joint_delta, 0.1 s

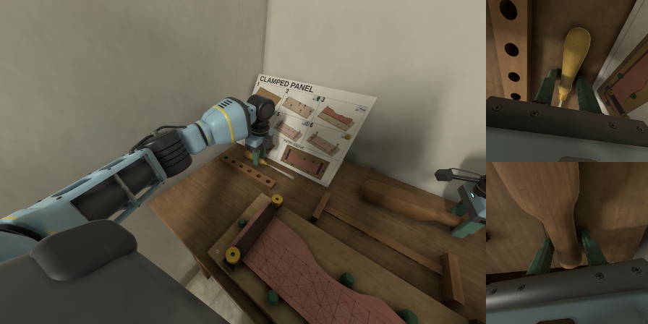R joints 116 30 -82 46 77 -92 -70, 681 -362 816, -1 -11 -99, 100 -8 0, 46. L joints 109 21 -65 52 71 -97 107, 676 218 816, -1 -6 -100, 98 -18 0, 33. Torso joints 324. Base. Head 29 41. Camera 214 40 1232, 66 36 -66, 48 -88 0

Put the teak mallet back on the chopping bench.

R500499499499499499502511 L500500500500500500500506 B500500500 E500500
